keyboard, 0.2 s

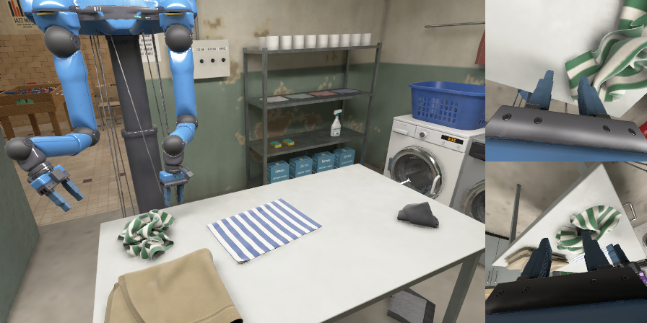R -582 474 814, 53 85 -3, 17 -7 98, 50. L -282 555 940, -10 99 -8, -76 -13 -63, 41. Base. Camera 1476, -1 39 92, 100 3 0

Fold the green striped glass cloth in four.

R> a4 f9 s3 k4 q6 l2 L> a3 f18 s4 i2 e4 l2 x2
